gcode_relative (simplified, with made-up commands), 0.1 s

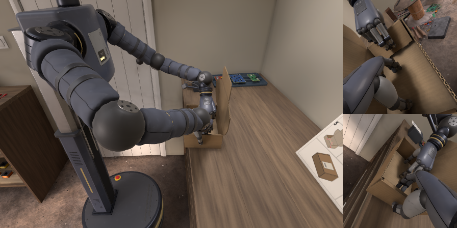R 493 -125 903, 15 5 -99, 14 99 7, 35, tips 16 27 123, 24 78 125, 6 77 125, -10 40 63, -21 40 57. L 523 19 876, 1 -1 -100, 3 100 -1, 77, tips 15 -1 124, 24 -93 125, 6 -94 125, -10 -41 65, -21 -39 58. Base. Camera 398 -736 1439, -3 83 -55, 100 0 -5

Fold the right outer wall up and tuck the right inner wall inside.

T1 G91 G1 X0.0 Y0.0 Z0.0 A0.0 B0.0 C0.0 S19.2
T1 M100 (index) 0.1 -1.5 0.1
T2 G91 G1 X0.0 Y0.0 Z0.0 A0.0 B0.0 C0.0 S76.2
